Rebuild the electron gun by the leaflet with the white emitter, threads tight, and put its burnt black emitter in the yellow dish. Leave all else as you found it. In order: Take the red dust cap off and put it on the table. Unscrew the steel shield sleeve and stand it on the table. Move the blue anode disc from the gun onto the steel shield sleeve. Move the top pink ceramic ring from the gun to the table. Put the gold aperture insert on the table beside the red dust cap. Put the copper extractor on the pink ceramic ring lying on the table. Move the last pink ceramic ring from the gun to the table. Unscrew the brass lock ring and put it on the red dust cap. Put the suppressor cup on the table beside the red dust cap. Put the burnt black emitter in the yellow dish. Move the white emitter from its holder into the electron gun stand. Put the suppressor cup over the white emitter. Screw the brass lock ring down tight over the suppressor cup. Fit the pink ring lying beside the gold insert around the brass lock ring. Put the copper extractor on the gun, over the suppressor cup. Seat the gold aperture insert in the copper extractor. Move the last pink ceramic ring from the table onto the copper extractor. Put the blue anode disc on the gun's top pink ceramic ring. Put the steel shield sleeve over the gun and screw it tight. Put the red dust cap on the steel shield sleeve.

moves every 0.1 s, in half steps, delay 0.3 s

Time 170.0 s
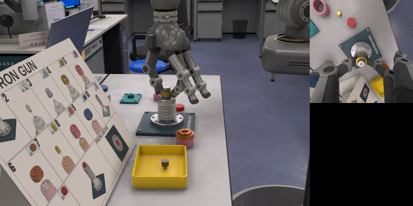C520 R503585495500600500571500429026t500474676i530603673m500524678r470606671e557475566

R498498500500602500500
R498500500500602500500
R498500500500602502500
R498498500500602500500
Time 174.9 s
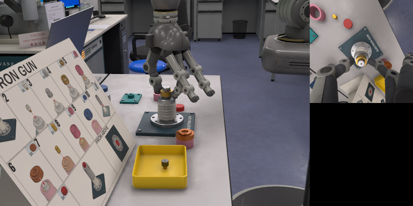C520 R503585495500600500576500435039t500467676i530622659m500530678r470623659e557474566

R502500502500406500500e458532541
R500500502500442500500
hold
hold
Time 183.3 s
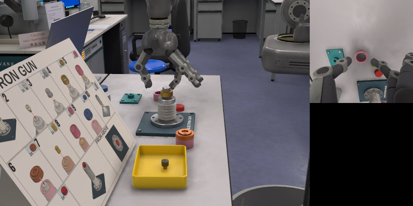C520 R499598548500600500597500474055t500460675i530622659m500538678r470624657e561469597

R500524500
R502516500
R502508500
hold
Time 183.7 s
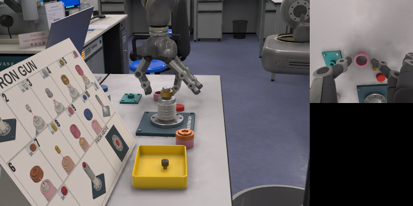C520 R499604548500600500597500474055t500460675i530622659m500538678r470624657e558472597

hold
hold
Rt500504500i500502498m500496500
hold
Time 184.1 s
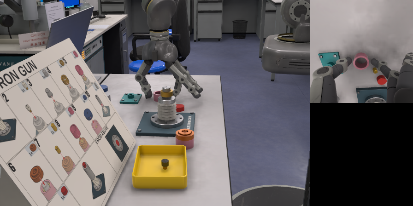C520 R499606548500600500597500474055t500460675i530622659m500538678r470624657e556473597

Rm500496500
Rt500504500i500503497m500496500
Rt500504500m500496500
Rt500504500m500496500
Rt500504500m500496500
Rt500499500m500500501
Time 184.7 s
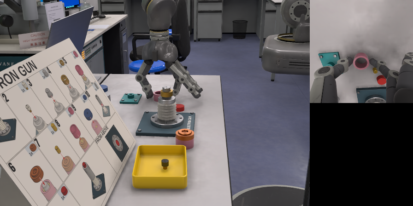C520 R499606548500600500597500474047t500463675i530621660m500534678r470624657e557473597

Rt500502500i500503497m500496499r500499501
Rt500505499i500499501m500492498r500493506
R500492500i500495504m500491498
R500476500t500506499i500492506m500491498r500492506
R500456490t500506499i500492506r500492506
R501438470i500492506r500492506
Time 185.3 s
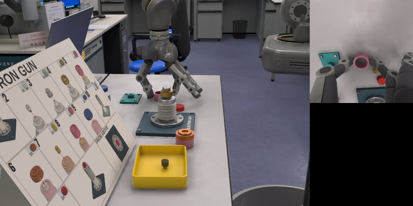C520 R499606548500600500597500474041t500466676i530620661m500531678r470623659e557473597

R504432452i500492505r500492505
R505434436i500495503r500492505
R505438424i500498501r500492505
R506444418i500496502r500492505
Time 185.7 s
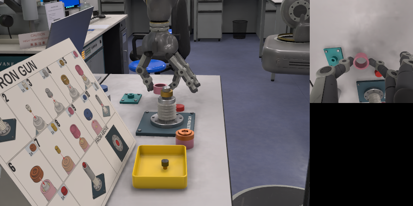C520 R499597545499600500597500474040t500467676i530612668m500530678r470613666e561469596

R507450416i500495503r500492504
R505456414
R505460412i500496502r500496502
R508466410i500498501r500496501
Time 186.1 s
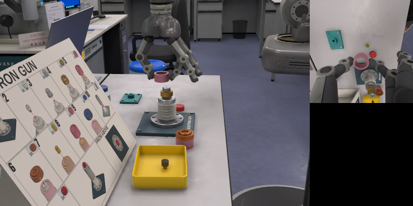C520 R501584529500600500597500474040t500467676i530606671m500530678r470603672e563467589

R507476412
R506488418500500500500i500498501r500498501
R505502438
R502516464
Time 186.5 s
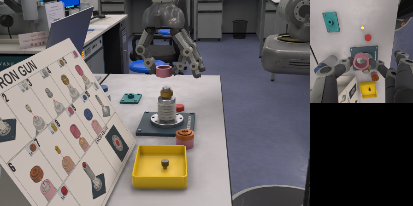C520 R502574509500600500597500474040t500467676i530600674m500530678r470597676e561469580

R500518486
R499508496
hold
hold
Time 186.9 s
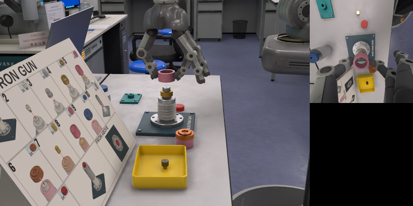C520 R503575495500600501597500474040t500467676i530599675m500530678r470595676e557473571

hold
R500504502
R500508500
R500510500
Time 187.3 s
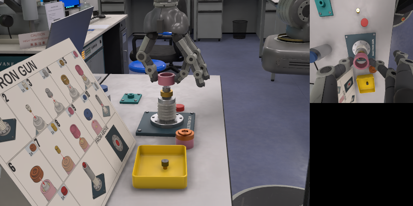C520 R503576494500600500597500474040t500467676i530599675m500530678r470595676e556474571

R500512500
R500516500
R500518500
R502524500
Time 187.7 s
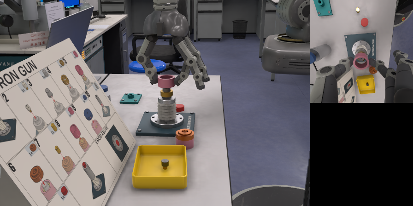C520 R503578494500600500597500474040t500467676i530599675m500530678r470595676e556474571

R502528502
R500526502
R500518500
hold
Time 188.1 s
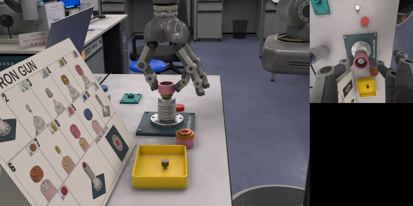C520 R503583494500600500597500474040t500467676i530599675m500530678r470595676e554475570

hold
R500502500t500505499i500499500m500494499
Rt500502500m500498500
Rt500499500i500501500m500501500
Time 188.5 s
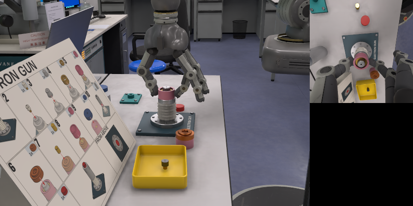C520 R503586495500600500597500474040t500467676i530599675m500530678r470595676e553477570

R500498500t500497500i500501500m500502500
R500484500t500496500m500503500
R500466498t500495500m500504500
R503448492t500495500i500512492m500506500r500515492
R508446479i500515491r500517491
R518472444i500516490r500517490
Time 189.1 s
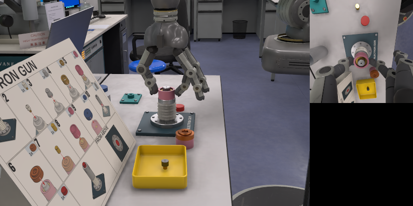C520 R503584494500600500597500474046t500464676i530599675m500533678r470595676e554476570

R527506413i500515489r500515489
R530534402r500513490
R528548408i500508493r500510492
R526556421r500506495
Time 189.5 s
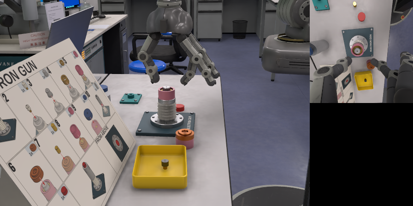C520 R506575486500600500597500474055t500460676i530615665m500538678r470612667e556475567

R521560437
R513554462
R505542483
R501522496
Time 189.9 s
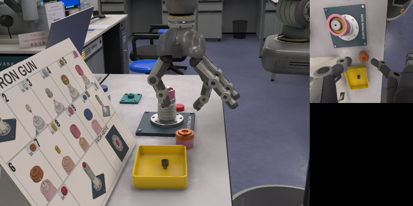C520 R512586467500600501597500474055t500460676i530624658m500538678r470623658e552484552

hold
hold
hold
R500514500
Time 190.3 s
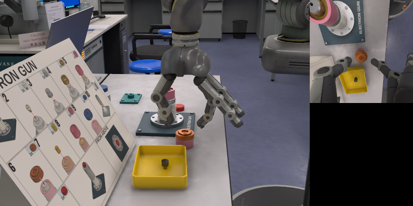C520 R513594463500600500597500474055t500460676i530624657m500538678r470624657e550489547

R500528500
R500534500
R500532500
R500526500
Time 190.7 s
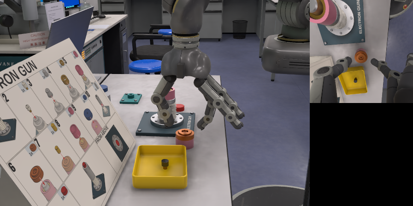C520 R513596463500600500597500474055t500460676i530624657m500538678r470624657e550490547

R500516500
R500506500
R502502502
hold
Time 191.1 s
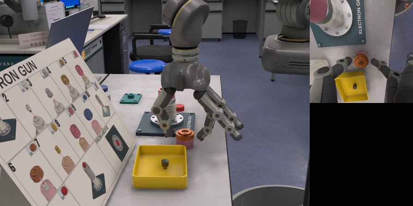C520 R513602462500600500597500474055t500460676i530624657m500538678r470624657e548493546

hold
R500498500t500504500m500495500
Rt500505500
Rt500505500m500495500
Rt500505500m500495500
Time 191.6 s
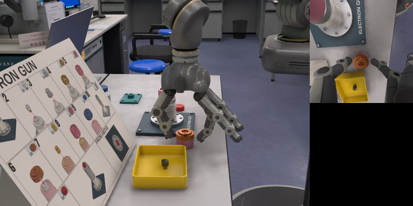C520 R513603463500600500597500474055t500460676i530624657m500538678r470624657e548493546

Rt500505500m500495500
Rt500505500m500495500
Rt500501500m500499500
Rt500503499i500499501m500495498r500499501
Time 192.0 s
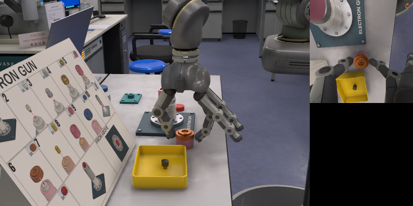C520 R513603463500600500597500474045t500465676i530624657m500533678r470624657e548493546

Rt500506498i500494505m500490497r500494505
Rt500507498i500493506m500489497r500493506
R500496500t500507498i500492506m500489497r500492506
R500482500i500492506r500492506
R500464502i500492506r500492506
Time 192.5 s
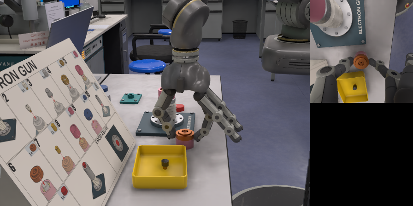C520 R513603463500600500597500474040t500467676i530621660m500530678r470621660e548493546

R495440515i500492505r500492505e508474524
R490422533i500492505r500492505
R482418554i500492505r500492505
R480424568i500492505r500492505
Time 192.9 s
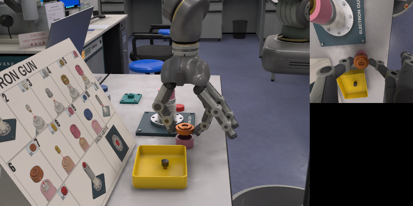C520 R513598463500600500597500474039t500467676i530612667m500530678r470612667e549491547

R476436579i500492504r500492505
R473446585
R475464585
R476484577i500496502r500499500
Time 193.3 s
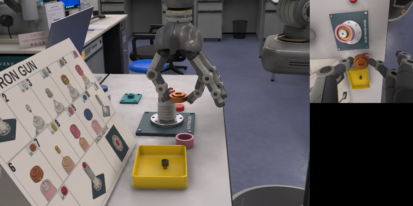C520 R509581475499600499597501474039t500467676i530602673m500530678r470602673e553481557

R483508552
R492520525
R499518508r500498500
hold
